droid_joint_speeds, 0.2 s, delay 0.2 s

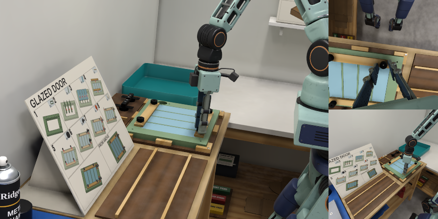R joints 42 35 55 132 -51 37 -152, 380 31 905, 0 0 -100, -39 92 0, 33. Torso joints 393. Base. Camera 198 1592 1534, 18 -92 -35, -97 -22 9

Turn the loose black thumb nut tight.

[-0.28, -0.24, -0.40, 0.02, 0.44, -0.27, 1.55, 0.87, 0.000, 0.000, 0.000, 0.00]
